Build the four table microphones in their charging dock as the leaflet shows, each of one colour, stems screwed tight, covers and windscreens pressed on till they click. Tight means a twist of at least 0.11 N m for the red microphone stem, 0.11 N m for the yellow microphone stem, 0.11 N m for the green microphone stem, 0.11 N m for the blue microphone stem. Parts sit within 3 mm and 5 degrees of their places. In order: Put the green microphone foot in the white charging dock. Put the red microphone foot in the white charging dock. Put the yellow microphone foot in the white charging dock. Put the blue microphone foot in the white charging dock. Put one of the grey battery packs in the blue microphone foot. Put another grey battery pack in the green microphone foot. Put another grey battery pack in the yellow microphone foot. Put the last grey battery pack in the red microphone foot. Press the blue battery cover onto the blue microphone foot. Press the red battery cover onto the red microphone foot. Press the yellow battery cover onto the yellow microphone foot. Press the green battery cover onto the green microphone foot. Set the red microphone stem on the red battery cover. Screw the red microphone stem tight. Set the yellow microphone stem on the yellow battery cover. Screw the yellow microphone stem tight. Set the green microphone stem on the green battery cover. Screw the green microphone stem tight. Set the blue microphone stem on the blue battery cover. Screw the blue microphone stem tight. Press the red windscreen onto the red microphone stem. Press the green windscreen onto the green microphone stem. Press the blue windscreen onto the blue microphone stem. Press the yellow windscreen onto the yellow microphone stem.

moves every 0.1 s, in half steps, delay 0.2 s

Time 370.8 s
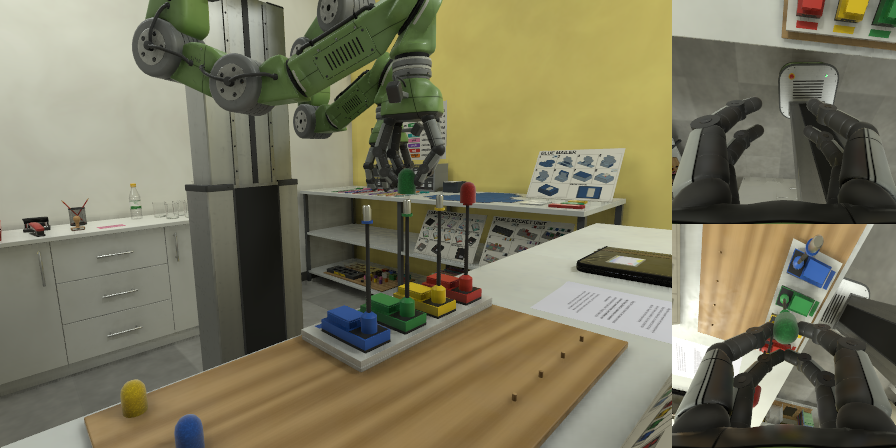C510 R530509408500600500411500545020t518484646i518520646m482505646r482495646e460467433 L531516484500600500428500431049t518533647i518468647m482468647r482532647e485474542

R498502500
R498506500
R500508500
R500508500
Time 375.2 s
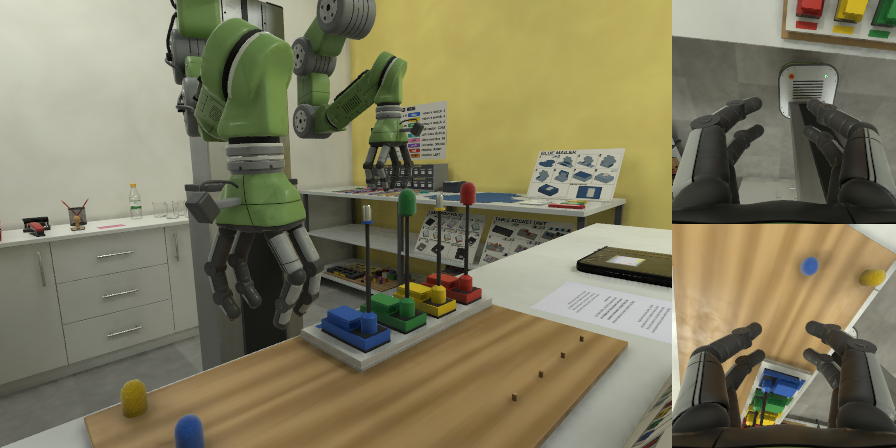C510 R471549351501600502411500545048t518468647i518532647m482531647r482468647e446479422 L531516483500600500428500431049t518533647i518468647m482468647r482532647e484474542

R455542479
R479522490
hold
R500500502
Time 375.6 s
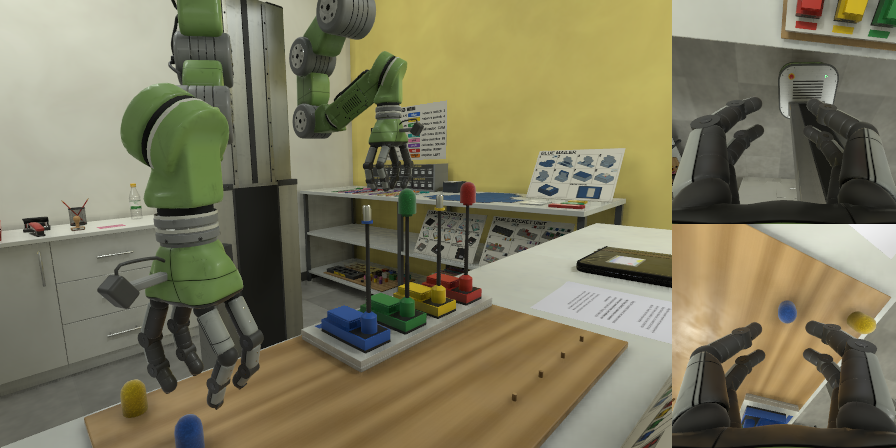C510 R461558346501600501411500545048t518468647i518532647m482531647r482468647e445481419 L531516483500600500428500431049t518533647i518468647m482468647r482532647e485474542

hold
hold
hold
hold
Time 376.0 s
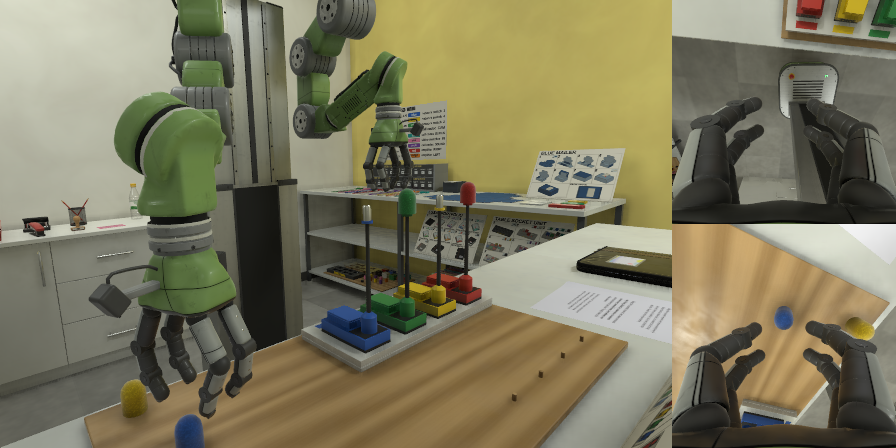C510 R461559346500600500411500545048t518468647i518532647m482531647r482468647e445481419 L531516483500600500428500431049t518533647i518468647m482468647r482532647e485474542

R502498502
hold
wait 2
R500524502t500505500i500495500m500494500r500505500
R500548502
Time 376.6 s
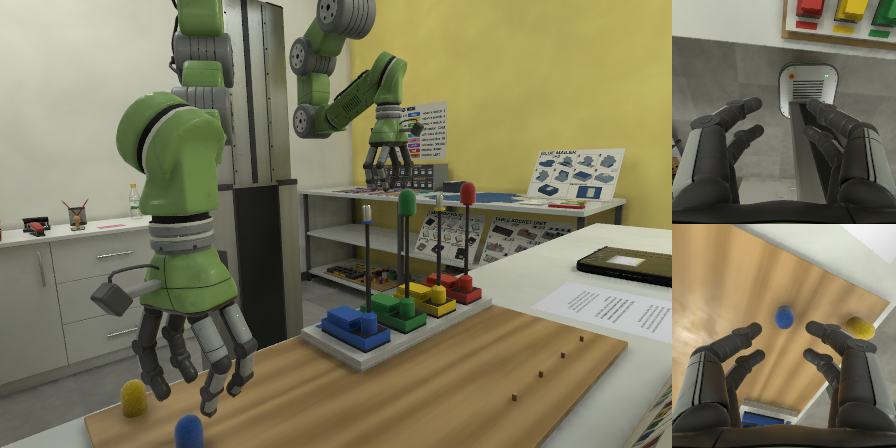C510 R461558346500600500411500545048t518468647i518532647m482531647r482468647e445481419 L531516483500600500428500431049t518533647i518468647m482468647r482532647e485474542

R500550502t500505500i500495500r500505500
R500532500t500505500i500494500m500494500r500505500
R500516502t500505500i500494500m500494500r500505500
R500506502t500505500i500495500m500494500r500505500
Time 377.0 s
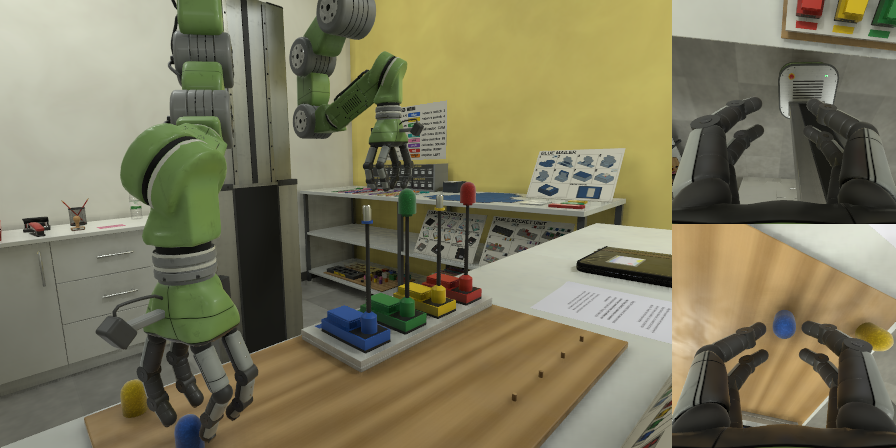C510 R461568346500600501411500545034t518475647i518526647m482524647r482474647e445483418 L531516483500600500428500431049t518533647i518468647m482468647r482532647e485474542

R500502502t500505500i500494500m500494500r500505500
Rt500505500i500494500m500494500r500505500
Rt500505500i500494500m500494500r500505500
Rt500499500i500499500m500494500r500505500
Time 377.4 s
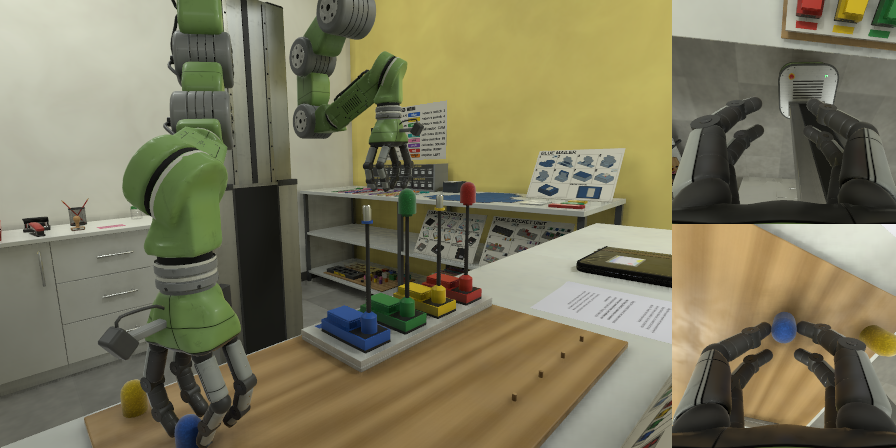C510 R461568346500600500411500545024t518480647i518520647m482517647r482480647e445483418 L531516483500600500428500431049t518533647i518468647m482468647r482532647e485474542

Rt500499500m500494500r500505500
Rm500494500r500505500
Rm500494500r500505500
Rm500494500r500505500
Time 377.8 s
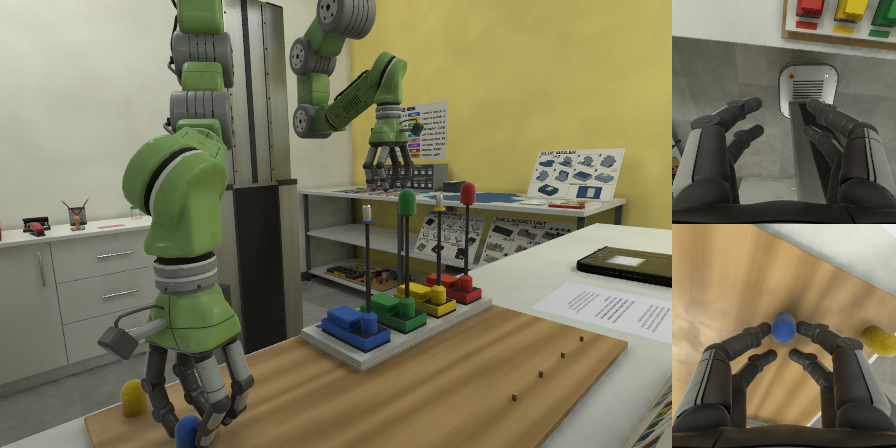C510 R461568346500600500411500545025t518479647i518521647m482511647r482485647e445483418 L531516483500600500428500431049t518533647i518468647m482468647r482532647e485474542

Rm500494500r500505500
Rr500505500
Rr500506499
Rm500499499r500506499
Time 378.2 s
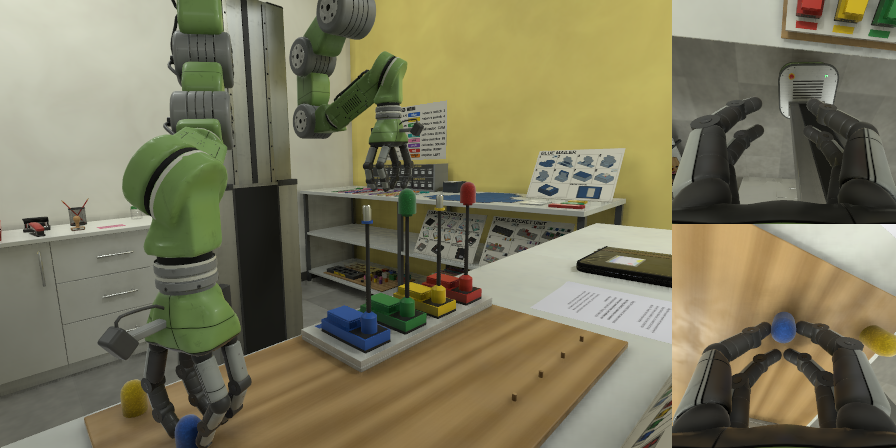C510 R461568346500600500411500545025t518479647i518521647m482505647r482490647e445483418 L531516483500600500428500431049t518533647i518468647m482468647r482532647e485474542

Rt500508497i500488496m500489494r500510495
Rt500515494i500478491m500479488r500518490
R500496502t500520492i500472487m500472483r500524485
R500482502
R502460502500502500500i500474488
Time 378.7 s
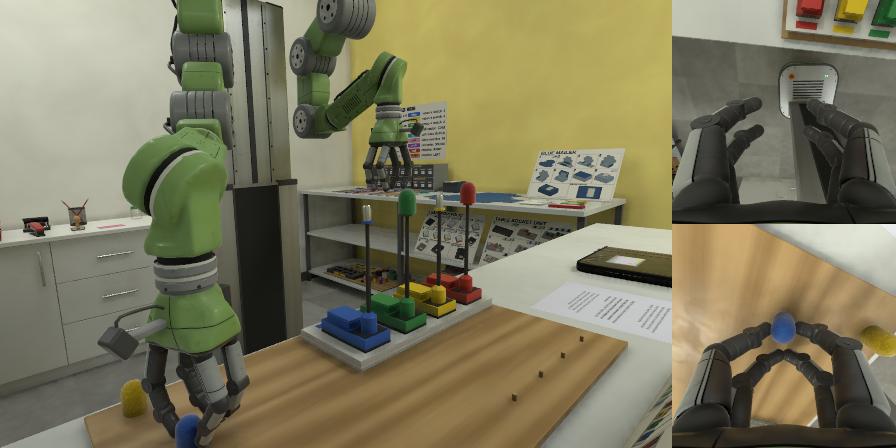C510 R461568346500600500411500545021t518481646i518518646m482504646r482493646e445483418 L531516483500600500428500431049t518533647i518468647m482468647r482532647e485474542

R518434505500506500500m500474485
R537416515500512500500
R558398524500518500500
R576388536500526500500e511470517 Le500502500
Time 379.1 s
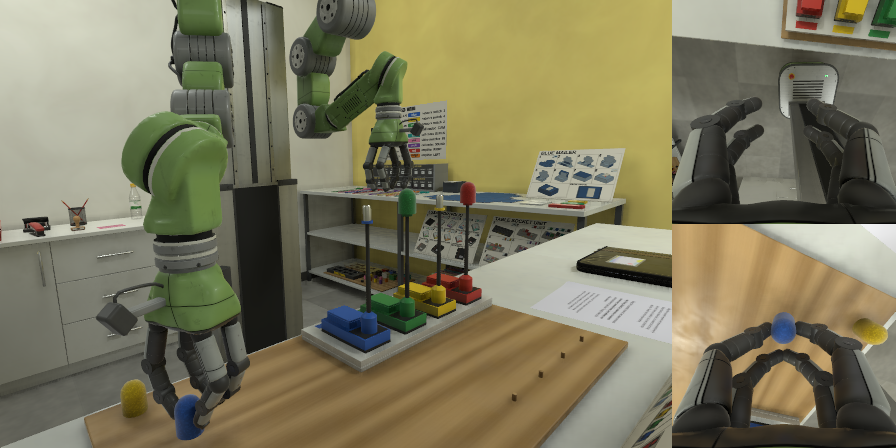C510 R464559346500600500412500548020t518482646i518518646m482503646r482493646e445481421 L531516483500600500428500431049t518533647i518468647m482468647r482532647e485474542

R589382547502532500500e507480509 Le498494502
R594384555502534500500
R594386561502534500500
R589386567502534500500
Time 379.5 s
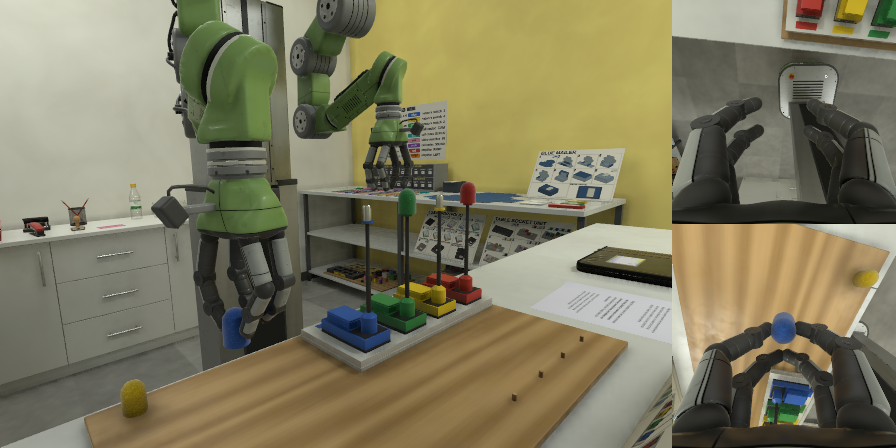C510 R479536354500600499423501564020t518482646i518518646m482503646r482493646e448477425 L531516483500600500428500431049t518533647i518468647m482468647r482532647e484473542

R585394575504536498500
R580410580504536498500
R574434586504536500500
R569456589502536500500
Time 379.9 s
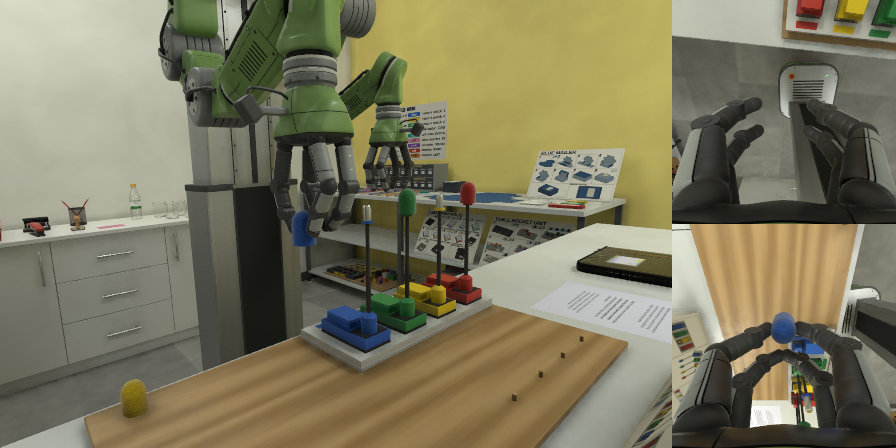C510 R499512370500600499443501582020t518482646i518518646m482503646r482493646e451471427 L531516483500600500428500431049t518533647i518468647m482468647r482532647e484473542

R558478585502532500500
R546494576502528500500
R532510559504520498500
R519520542502514498500
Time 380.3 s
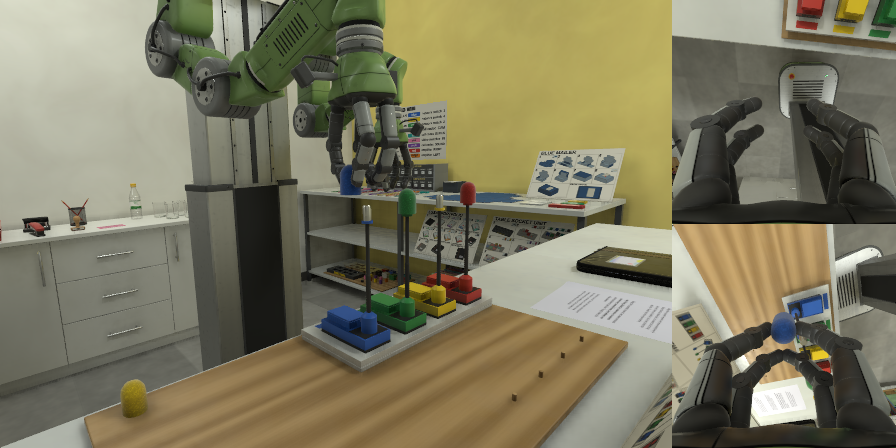C510 R511506384500600499461501592020t518482646i518518646m482503646r482493646e454469430 L531516484500600500428500431049t518533647i518468647m482468647r482532647e484473542

R508516521
hold
Re492460503
R498500500502500500500
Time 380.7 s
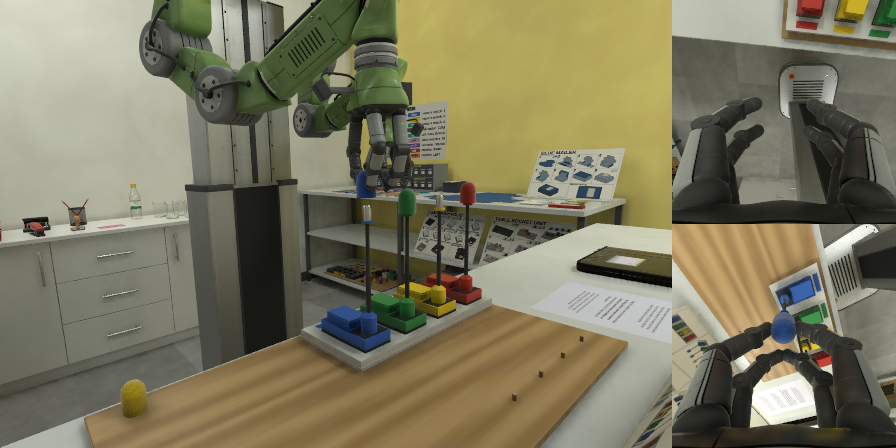C510 R514509392500600499469501595020t518482646i518518646m482503646r482493646e454472431 L531516483500600500428500431049t518533647i518468647m482468647r482532647e484473542

hold
hold
R500502500
R498506500
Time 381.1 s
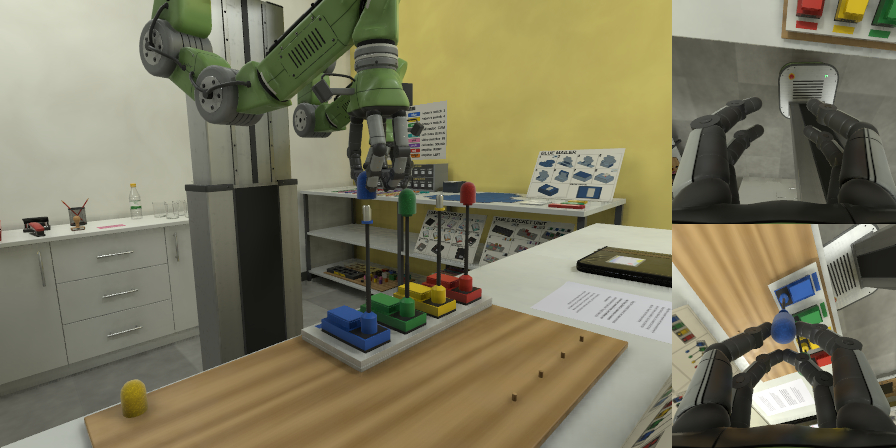C510 R514509392500600500469500595020t518482646i518518646m482503646r482493646e454472431 L531516483500600500428500431049t518533647i518468647m482468647r482532647e484473542

R498508502
R498508502e496500504
R500508500e496496504
R500508500e496498502
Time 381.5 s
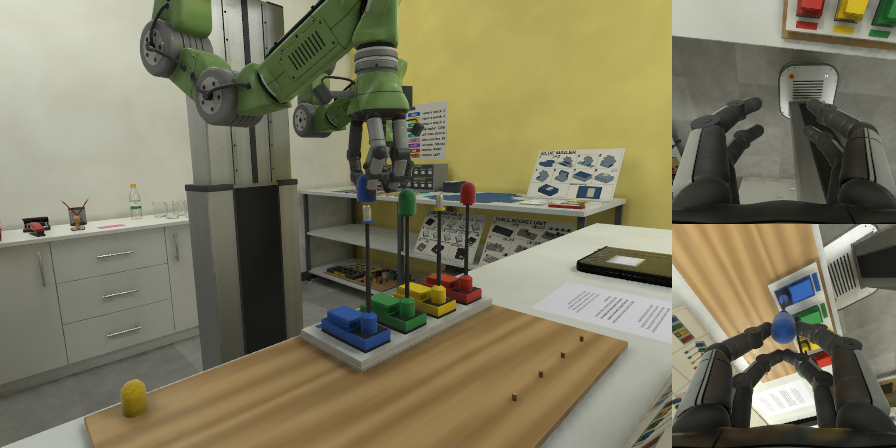C510 R514510392500600500469500595020t518482646i518518646m482503646r482493646e453473431 L531516483500600500428500431049t518533647i518468647m482468647r482532647e484473542

R500514500e496504504
R498520502e494508504
R498522502e494508504
R498520502
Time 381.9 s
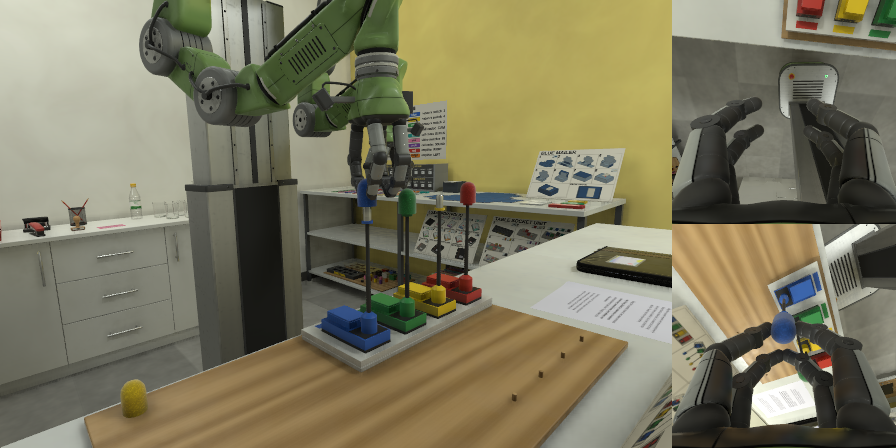C510 R515513391500600500469500595020t518482646i518518646m482503646r482493646e453473432 L531516483500600500428500431049t518533647i518468647m482468647r482532647e484473542

R500518500
R500514500
R498508500
hold
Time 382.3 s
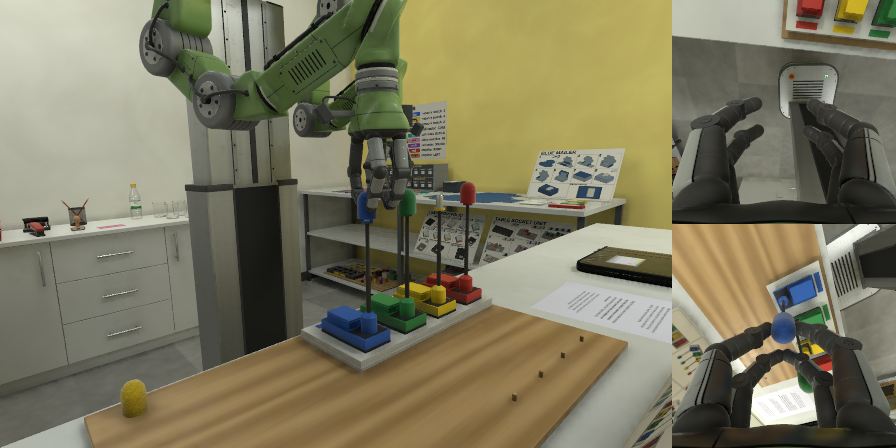C510 R514517391500600500469500595020t518482646i518518646m482503646r482493646e452475432 L531516484500600500428500431049t518533647i518468647m482468647r482532647e484473542

hold
hold
Rt500509497i500486495m500486493r500512494
Rt500499500i500499500m500499500r500501500
R498502502i500501500m500501500r500499500
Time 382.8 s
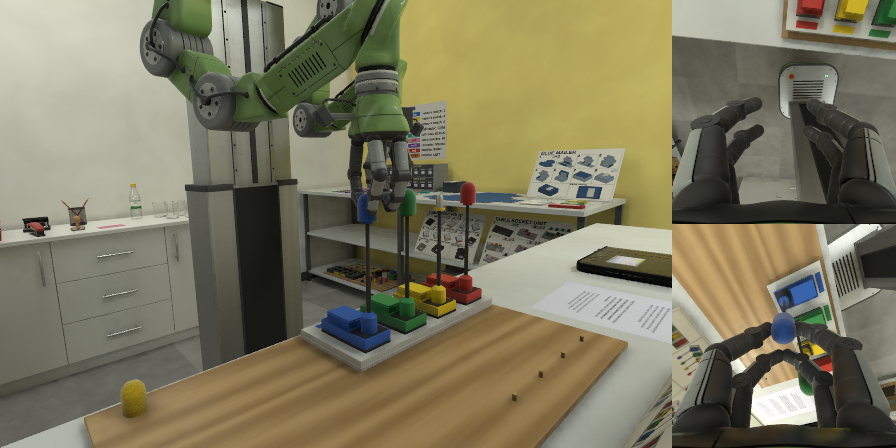C510 R514517391500600500469500595021t518481646i518519646m482504647r482492646e452475432 L531516484500600500428500431049t518533647i518468647m482468647r482532647e484473542

Rt500498500i500501500m500502500r500499500
R500498500t500499500i500502500m500502499r500499499
R500492500t500498500i500502500m500502500r500498500
R500468500t500491500i500509500m500512500r500487500
R496446498t500486500i500513500m500523500r500480501
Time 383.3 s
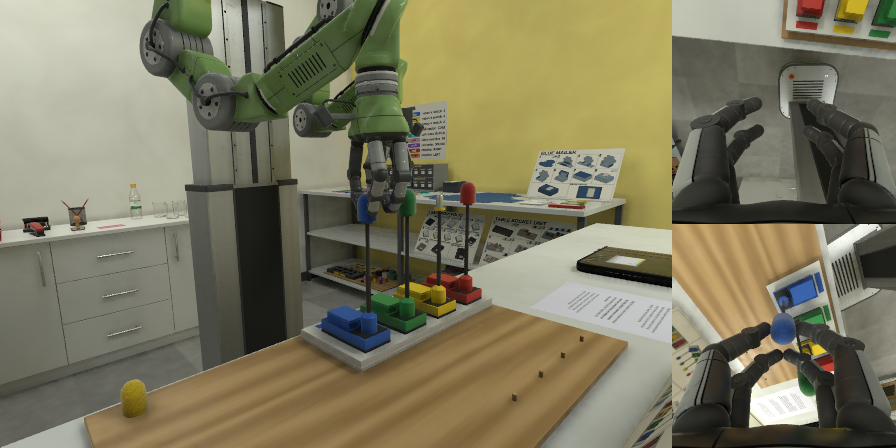C510 R514517391500600500469500595026t518479646i518521646m482506647r482490646e452474432 L531516483500600500428500431049t518533647i518468647m482468647r482532647e484473542

R487440483500502500500i500513500m500524500r500480500
R477448464500506500500t500494500i500507500
R460468441500510500500t500501500i500501500
R445490426500512500500
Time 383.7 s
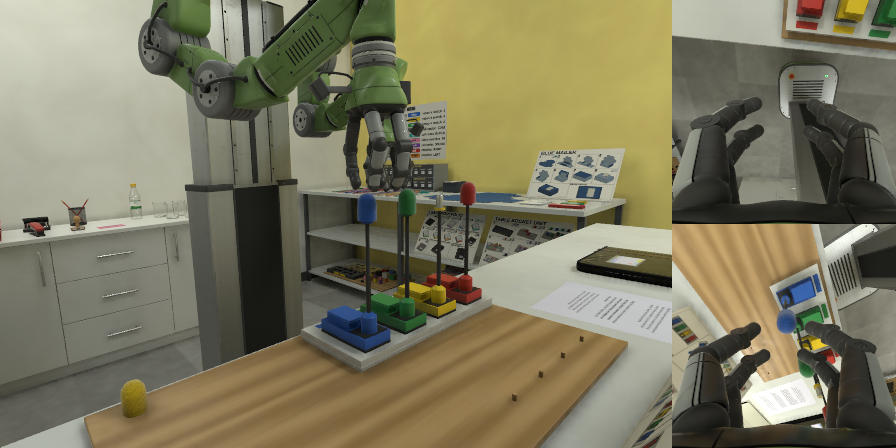C510 R512506388500600500471500596052t518466646i518534647m482529647r482471646e453468431 L531516484500600500428500431049t518533647i518468647m482468647r482532647e484473542

R432516419500514502500
R422534418498514502500e483494491 Le500502500
R414556423498516502500
R409572435498516500500
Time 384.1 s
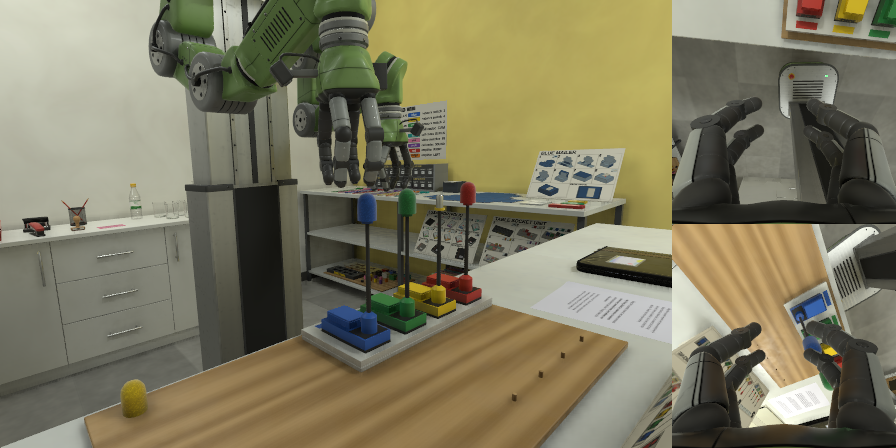C510 R497509370500600500481500598049t518468646i518532647m482532647r482468646e451467428 L531516483500600500428500431049t518533647i518468647m482468647r482532647e484473542

R404588445498516500500
R401596454498516500500
R396600466498518500500
R392600476498516502500
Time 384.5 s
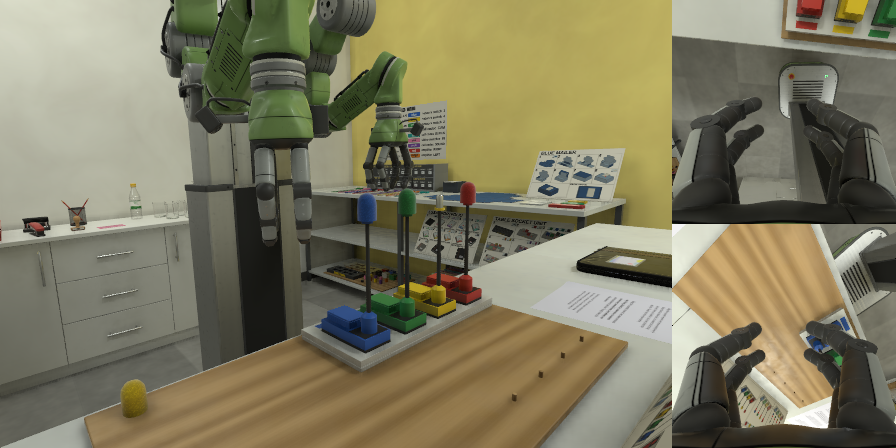C510 R480525360500600501491499600048t518468646i518532647m482532647r482468646e446473428 L531516483500600500428500431049t518533647i518468647m482468647r482532647e484473542

R385600485498516502500
R384598495498516502500
R391590506498516502500
R405578511496512502500
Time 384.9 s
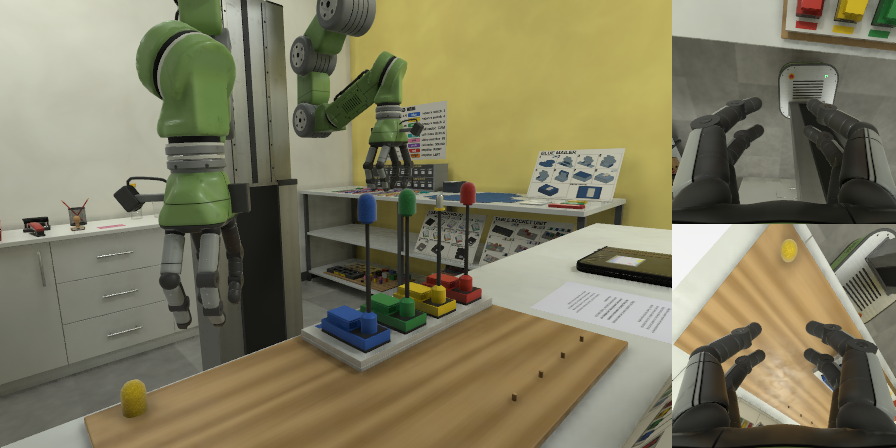C510 R454547357501600501504499600048t518468646i518532647m482532647r482468646e442480431 L531516483500600500428500431049t518533647i518468647m482468647r482532647e484473542

R429558511496510502500
R453538510
R476518504
hold
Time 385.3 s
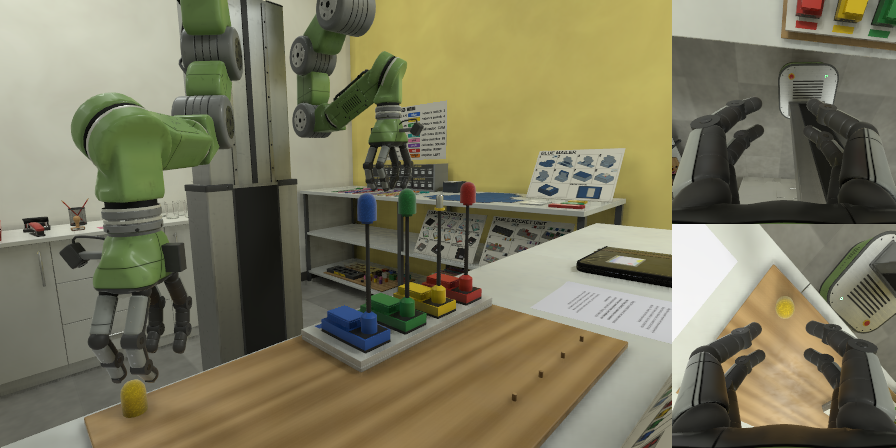C510 R440558359500600500510500600048t518468646i518532647m482532647r482468646e440483435 L531516483500600500428500431049t518533647i518468647m482468647r482532647e484473542

hold
R502500502500502500500
hold
hold
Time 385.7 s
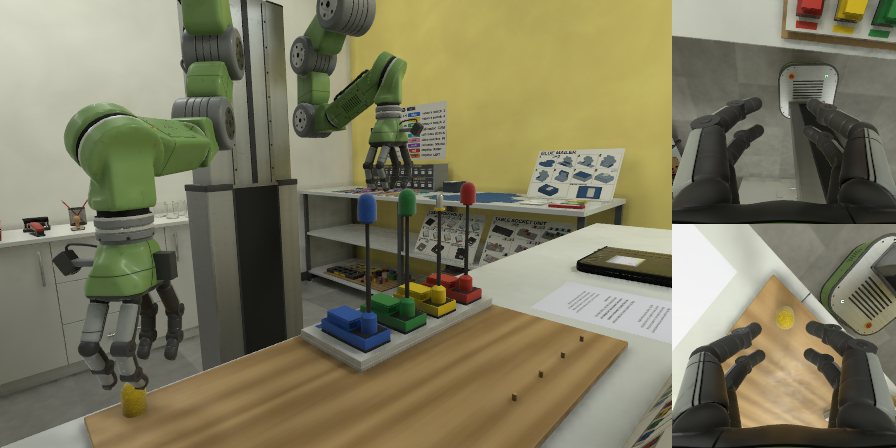C510 R440559359500600500511500599048t518468646i518532647m482532647r482468646e440483435 L531516483500600500428500431049t518533647i518468647m482468647r482532647e484473542

R500524500t500503500i500497500m500497500r500502500e500516498 Le502508498
R500548500t500505500i500495500m500495500r500504500
R500550502i500495500m500495500
R500532500t500505500i500495500m500494500r500504500
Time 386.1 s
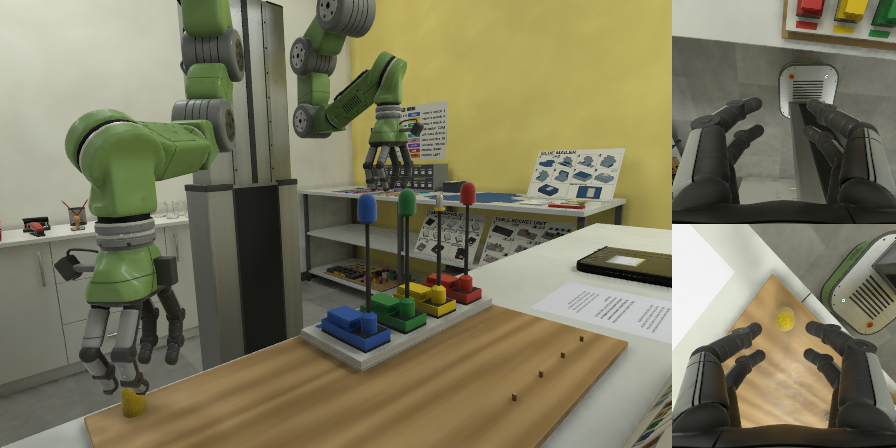C510 R440564359500600500511500599044t518470646i518530647m482530647r482470646e440486434 L531516484500600500428500431049t518533647i518468647m482468647r482532647e485474542

R500518502t500505500i500495500m500495500r500504500
R500506500t500505500i500495500m500495500r500504500
Rt500505500i500495500m500495500r500504500
Rt500505500i500495500m500495500r500504500
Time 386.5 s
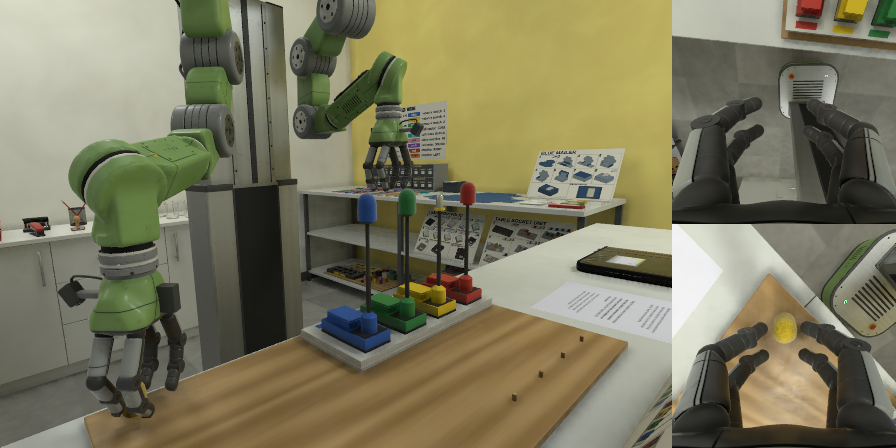C510 R440568359500600500511500599032t518476646i518525647m482524647r482474646e440486433 L531516483500600500428500431049t518533647i518468647m482468647r482532647e485474541

Rt500505500i500495500m500495500r500504500
R500502500t500505500i500495500m500494500r500504500
Rt500499500i500500499m500494500r500504501
Rm500494500r500504501
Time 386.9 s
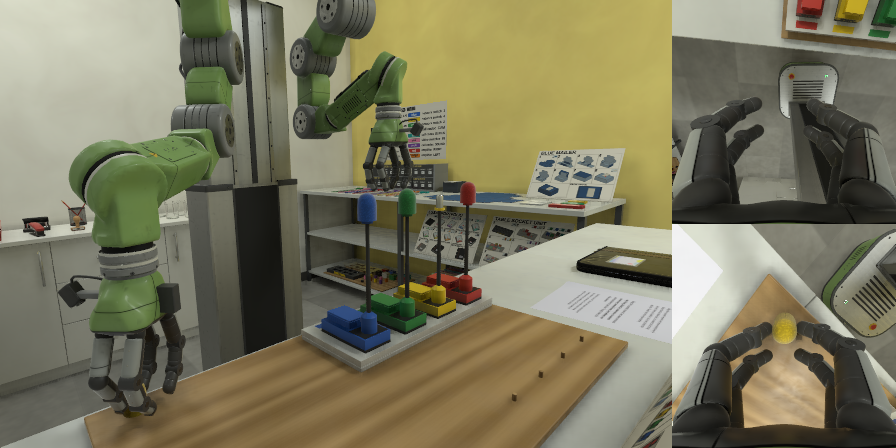C510 R440568359500600500511500599024t518481647i518521647m482517647r482479646e440486433 L531516483500600500428500431049t518533647i518468647m482468647r482532647e485474541

Rm500494500r500504501
Rm500494500r500506500
Ri500501501m500494500r500506500
Rm500494500r500507500
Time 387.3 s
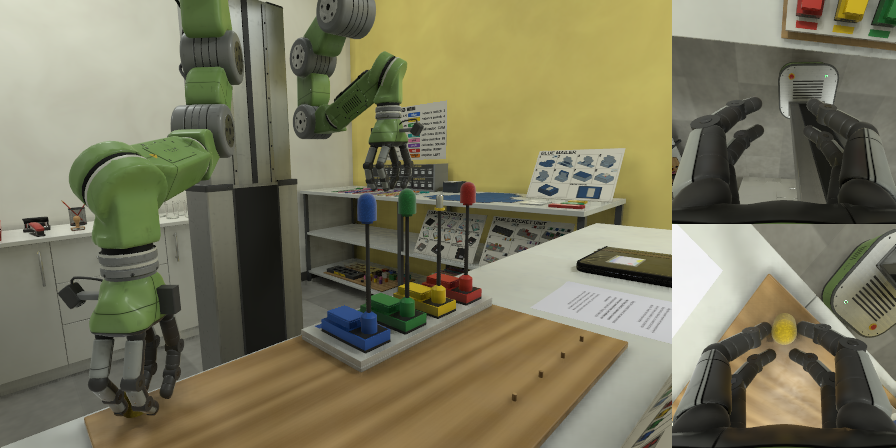C510 R440569359500600500511500599026t518479647i518522646m482511647r482484647e440486433 L531516483500600500428500431049t518533647i518468647m482468647r482532647e485474541

Rm500494500r500506500
Rr500507500
Rr500507500
Rt500505499i500492498m500493497r500508497
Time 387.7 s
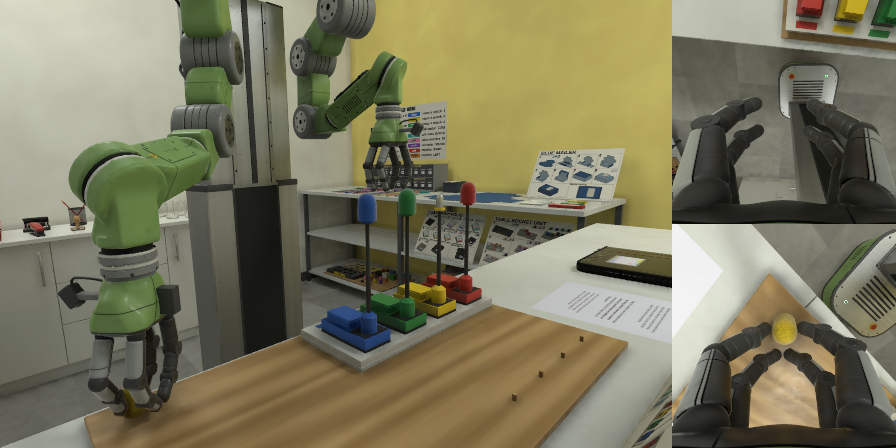C510 R440569359500600500511500599027t518479647i518523647m482505647r482491648e440486433 L531516483500600500428500431049t518533647i518468647m482468647r482532647e485474541

Rt500513496i500481494m500482491r500517491
Rt500505500i500494500m500498499r500503499
Rt500505498i500492497m500490495r500511495
Rt500512495i500482493m500480490r500521490
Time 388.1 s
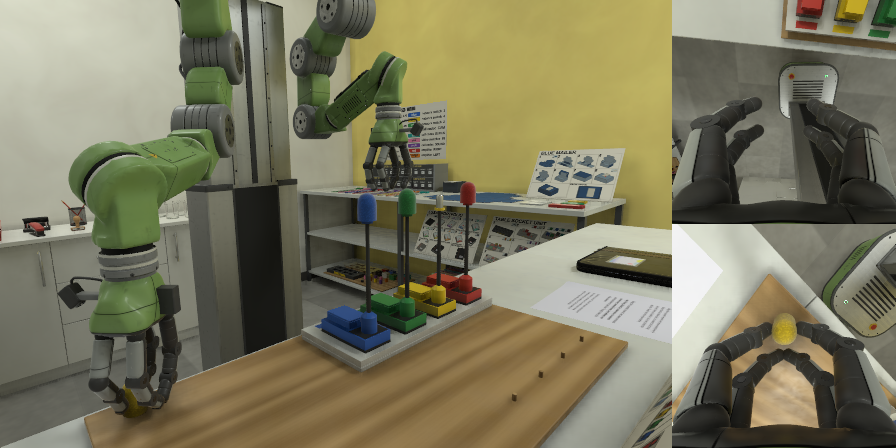C510 R440569359500600500511500599022t518482647i518520647m482505647r482493647e440486433 L531516483500600500428500431049t518533647i518468647m482468647r482532647e485474541

R502496502t500518491i500473487m500472483r500529483
R502482502t500518492i500475488
R504464500i500475489
R520442502500502500500
